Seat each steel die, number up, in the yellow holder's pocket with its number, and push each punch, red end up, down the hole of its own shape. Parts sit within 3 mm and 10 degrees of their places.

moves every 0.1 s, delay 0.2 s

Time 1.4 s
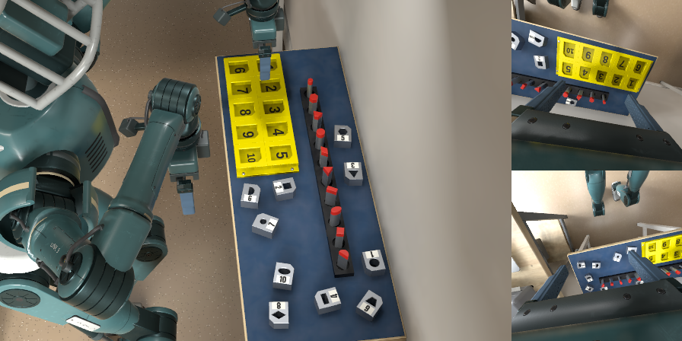C554 R466782451501600499489501599110e442743381 L499807551501600500488500599110e444763600

hold
B501498500
B504494500
B508488500
B512482500
B516477500
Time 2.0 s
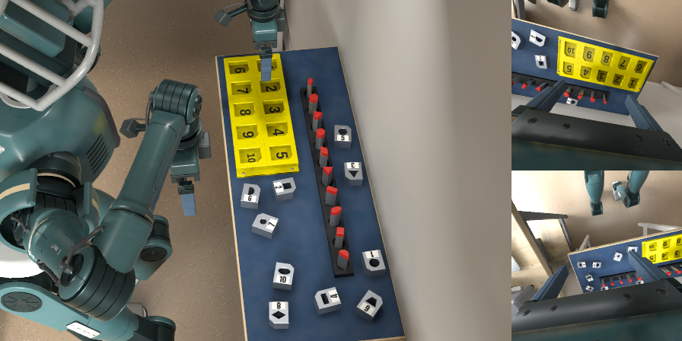C554 R467782450501600499489501599110e442743380 L500807549501600500488500599110e445763599

B519473500
B521469500
B522467500
B524465500
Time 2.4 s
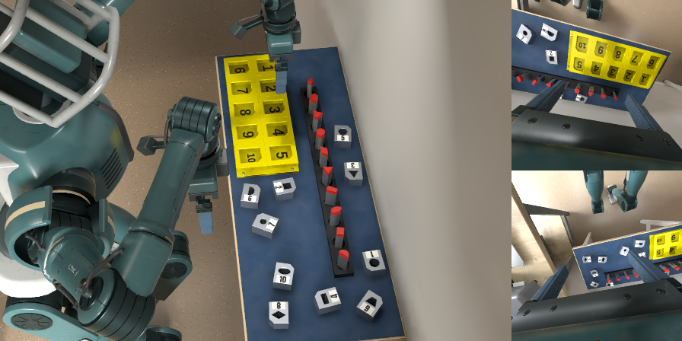C554 R476782440501600499489501599110e450743372 L509807540501600500488500599110e452763591

B524464500
B524465500
B523467500
B521469500
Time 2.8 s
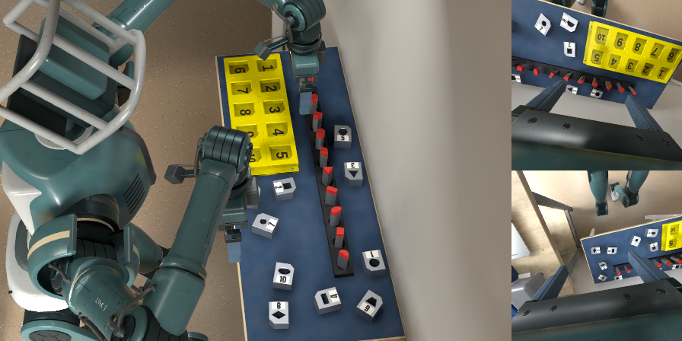C554 R488783426501600499489501599110e462743358 L521807526501600500488500599110e464763577

B518472501
B515477500
B512482500
B509488500
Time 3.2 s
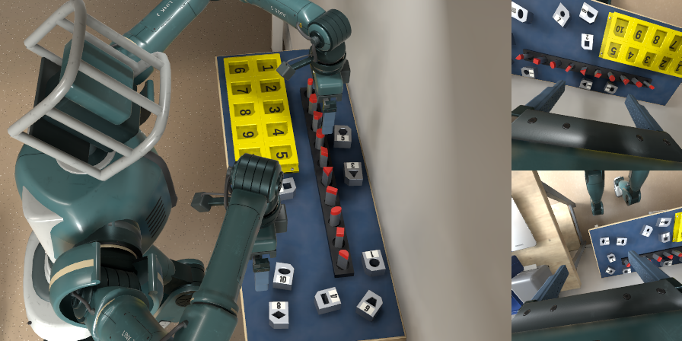C554 R498783414501600500489501599110e472743345 L531807514501600500488500599110e475763565

B505494500
hold
hold
R490500492 L503506492500500499494
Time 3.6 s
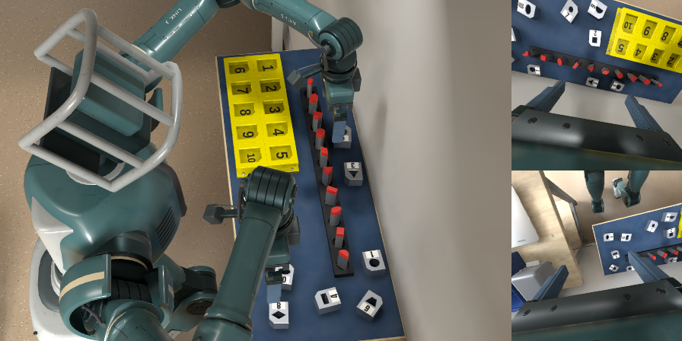C554 R502783410501600499489501599110e477743340 L534807510501600500488500599110e479763559

R481500481 L507514481500500499478
R471500469 L510521470501499497500
R463500462 L514527464501499496463
R459500460 L515532459500499495500
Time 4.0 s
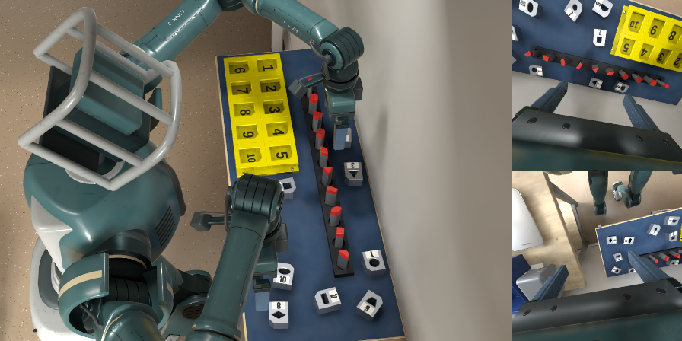C554 R496782405501600499489501599110e474745336 L536811504502600500488500599097e481764557

R462500462 L516533458500499494479
R471500472 L515528463501499493500
R481500482 L513523469501499494500e516505475
R487500488e485509493 L511521472500499495500e513504478
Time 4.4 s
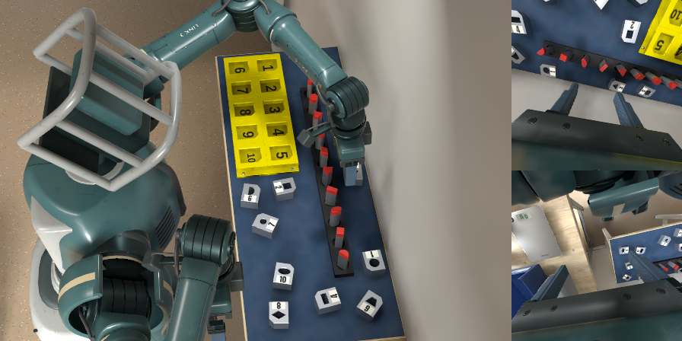C554 R479783388501600500489500599110e462759323 L543825487510600502486500599062e491768547

R492500492500499501500e485503495 L513525468500499495500
R496500496 L516530461500499494500
L517532458501499493500
L516532459501499494500
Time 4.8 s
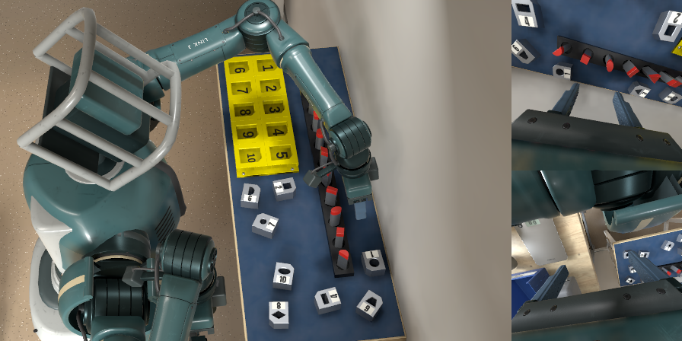C554 R474782384501600500489500599110e456764320 L549835473517598503485500599062e498770536

L513526465500499495500
L510521473
L507513484500500498500
L503507493
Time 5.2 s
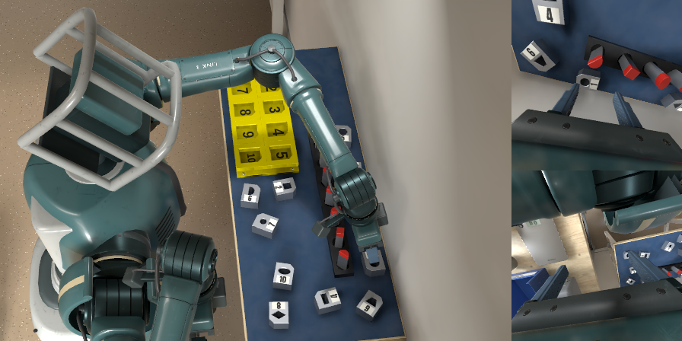C554 R474783383500600500489500599110e456764320 L555847457524597504483500599062e504778519

hold
hold
hold
hold
hold
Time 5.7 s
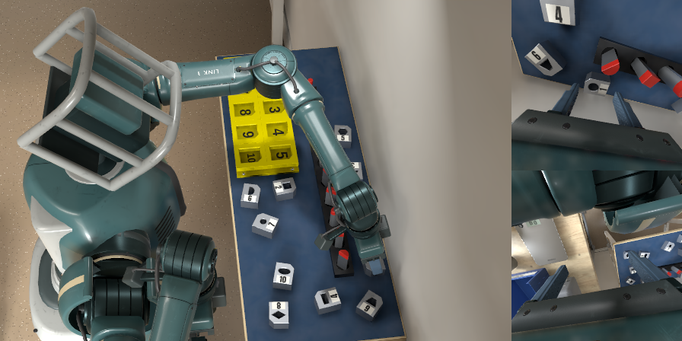C554 R475783383500600500489500599110e456764320 L556850454525597505483500599062e505780514

R500500499
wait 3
L501505500
L502510499
L502512499
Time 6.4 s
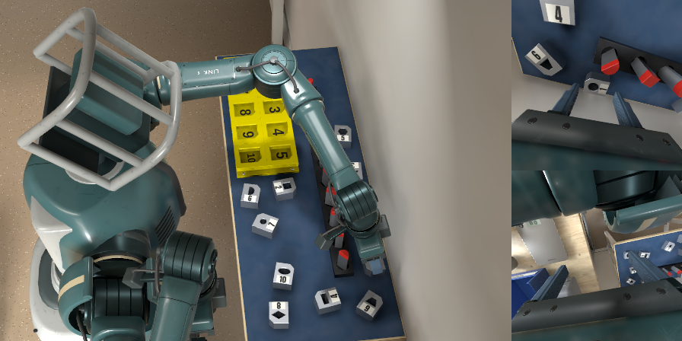C554 R475783383500600500489500599110e456764320 L556850454526597504483500599062e505780514

L501510499
L500508499
L500506499500500500474
L500503500
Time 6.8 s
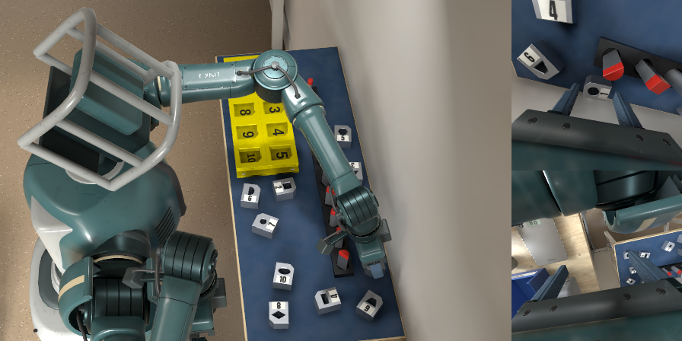C554 R475783383500600500489500599110e456764320 L557855454525597505483500599062e505783513

hold
hold
hold
hold
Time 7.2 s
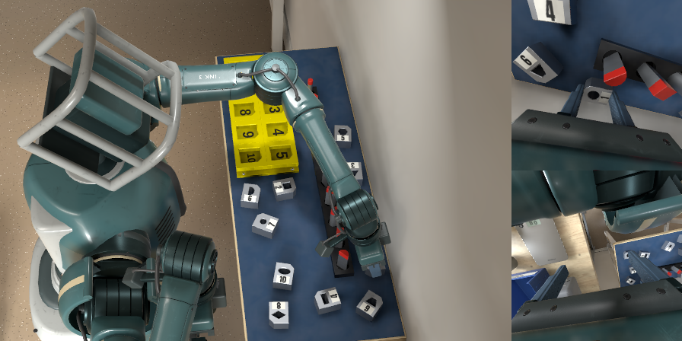C554 R475783383500600500489500599110e456764320 L557856454525597505483500599046e505784513

L500498500
L500487501
L499473501
L495460503499499500500
R500500500 L490454507500498500500
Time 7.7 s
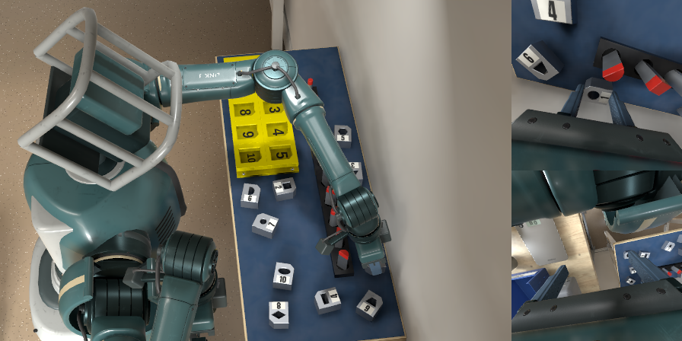C554 R475783383500600500489500599110e456765320 L557853454525597505483500599046e505783513

L484459513500496500500
L476470519500494500500
L467485527500492500500
L460497534501489500500
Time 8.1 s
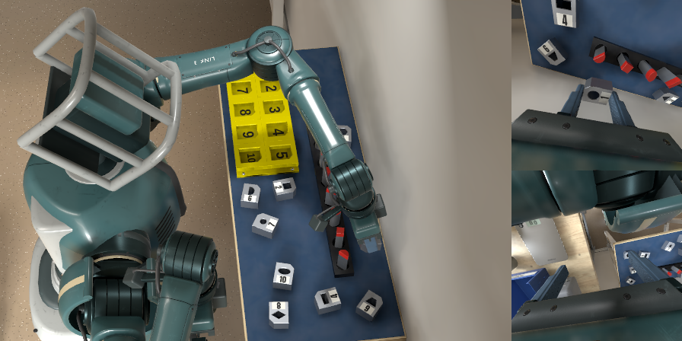C554 R475783383500600500489500599110e456764320 L551836458525597505479501598046e503773519

L457504541501485501500
L458506547500483501500e480493542
L462507553500481501500
L467508557500480501500
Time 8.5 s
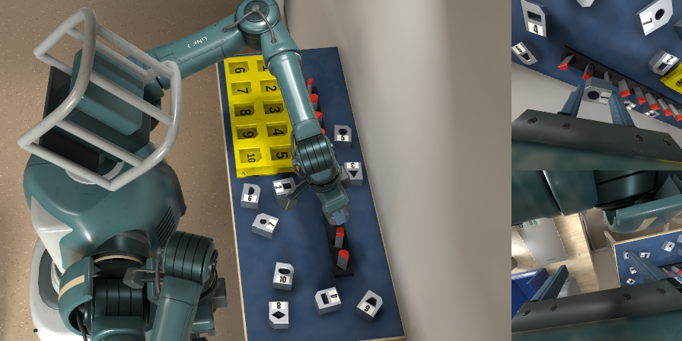C554 R475783383500600500489500599110e456765320 L534834473524597510461500592046e498768535

L474508560501479500500
L479508562501478500500
L482508563500477501500e460507542
L484507564500477501500e457508538
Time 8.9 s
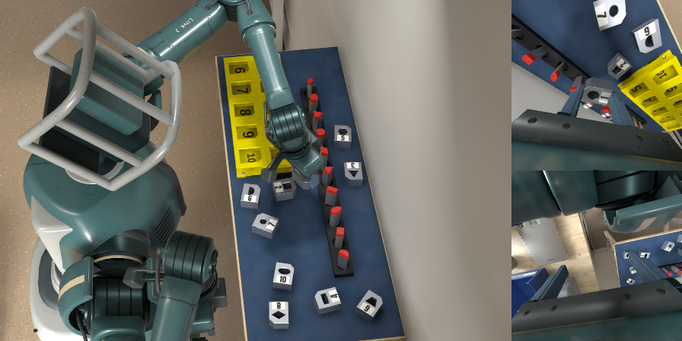C554 R475783383500600500489500599110e456765320 L521838501520596517433501574046e482769559

L485507564501477500500e455512535
L486507563501477500500e455514530
L485508563500478501500e454515525
R500500500 L486507563500478500500e453515521
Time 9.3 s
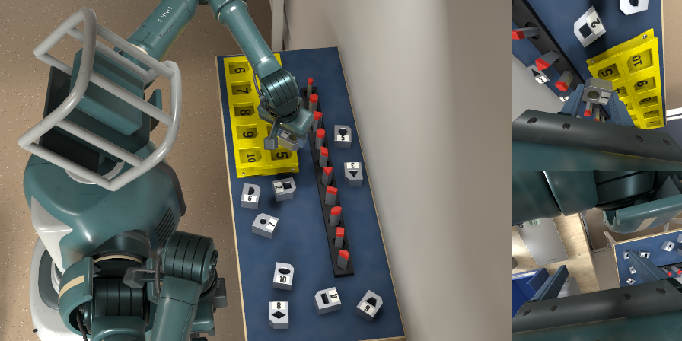C554 R475782383500600500489500599110e456765320 L515841525514597522414501551046e467772571

L486507563501479500500e454514517
L487506563501480500500e458513512
L489506562500482500500
L490507562501483500500
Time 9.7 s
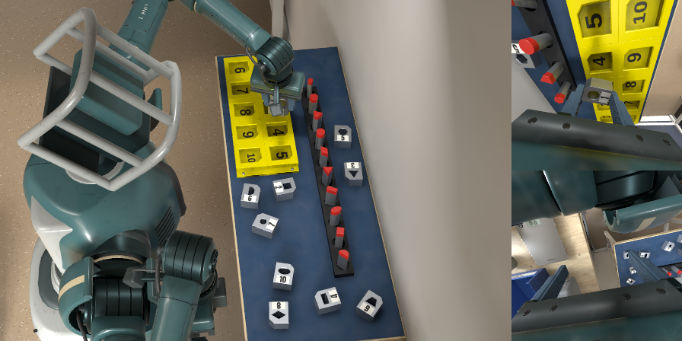C554 R475783383500600500489500599110e456765320 L508845553506597525402500521046e447779581

L492507560501485500500
L493505556501487500500
L495504547501491500500
L497504536500494500500
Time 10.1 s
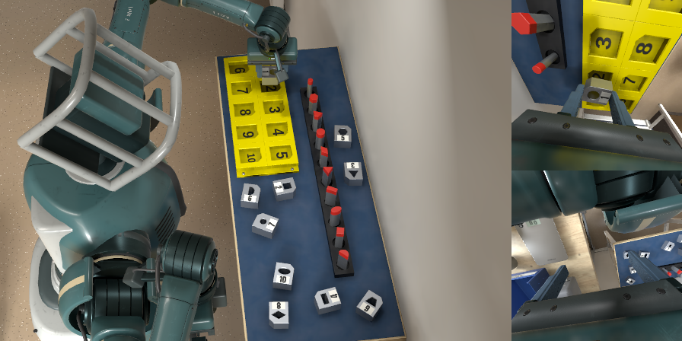C554 R475782383500600500489500599110e456764320 L504848579499597525400500496046e433784584

L499502519
L500501506501499500500
hold
hold
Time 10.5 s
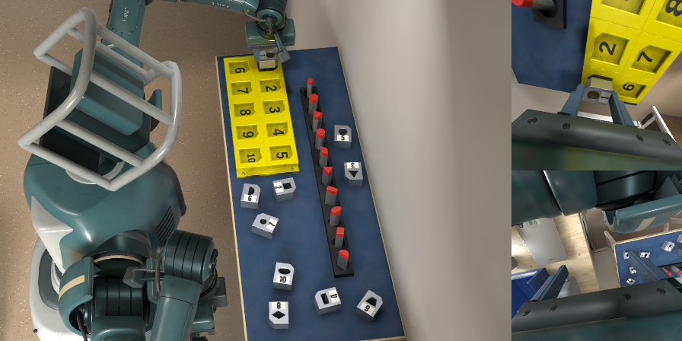C554 R475782383500600500489500599110e456764320 L502850592497597525401500488046e430786584

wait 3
L501499499
hold
L500499499
hold
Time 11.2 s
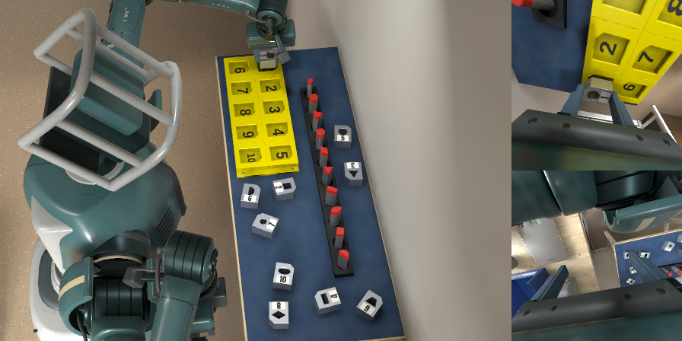C554 R475782383500600500489500599110e456764320 L502850592497597526401500489046e430786584

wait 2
L499500500
L497502501
L497503501
L499503500
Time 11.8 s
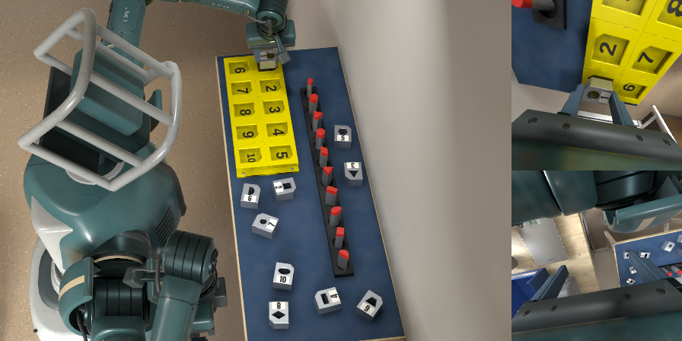C554 R475782383500600500489500599110e456764320 L502851592497597526401500488046e430786584

L500504500
L500504500
L500505500
L500506500500500499500
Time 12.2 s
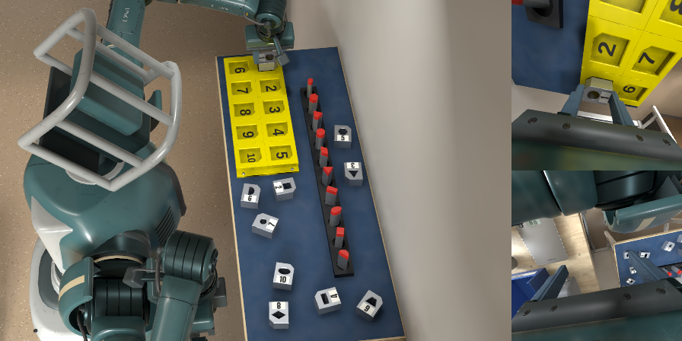C554 R475782383500600500489500599110e456764320 L502852592497597526401500489046e430786584

L500505500
L500504500
hold
hold
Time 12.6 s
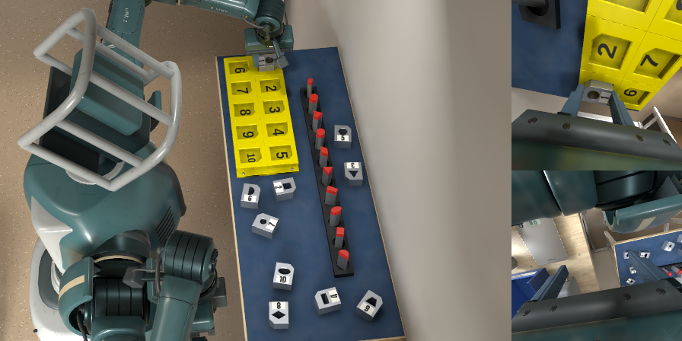C554 R475782383500600500489500599110e456764320 L502855592498597526401501489046e430786584

hold
L500501500500500500510
hold
hold
hold
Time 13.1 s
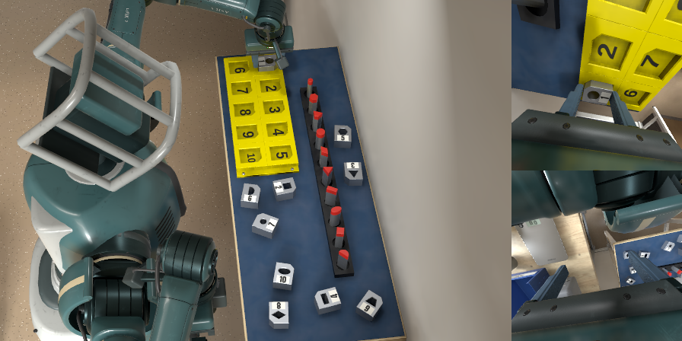C554 R475783383500600500489500599110e456764320 L502855592497597526401500489054e430786584

L500493500
L500481500
L502474496500502500500
L507475491500505500500
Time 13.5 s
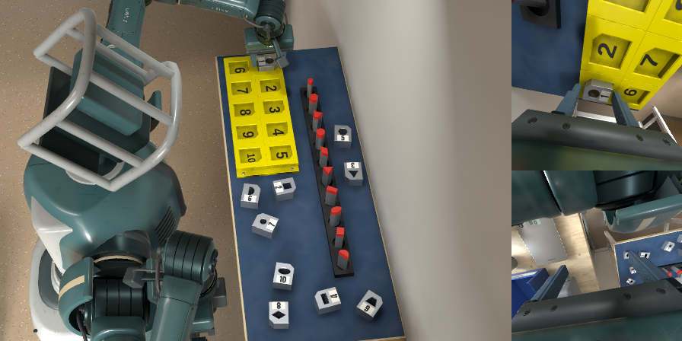C554 R475783383500600500489500599110e456764320 L502852592498597526401501489056e430786584

L516480481500513500503
L527486468500525500500e520489498
L534491458500536501503e526486497
R500500500500501500500 L538495454500545500500e527487496
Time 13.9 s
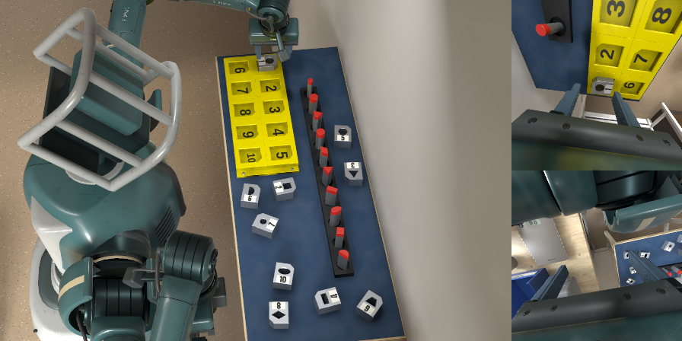C554 R475782383500600500489500599110e456764320 L507843586502597526400501503059e431785584

R500500500 L538499452500550500500
L537500453500551500500
L536500452499551500500
L538500451499550499500
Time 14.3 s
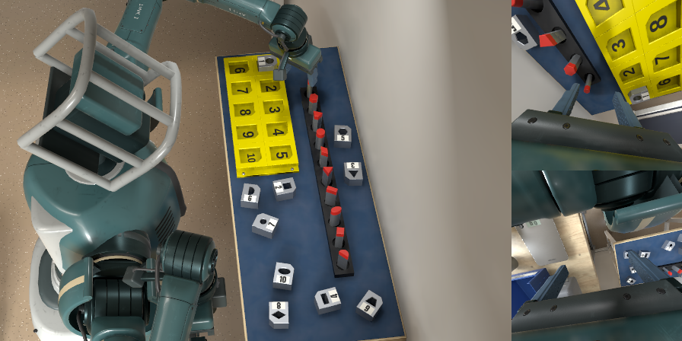C554 R475782383501600500489501599110e456764320 L523842566517597520425500566062e443779582

L536503452499546499500e536492486
L532508456500537500500
L525514466500526499500
L516521478499515499500
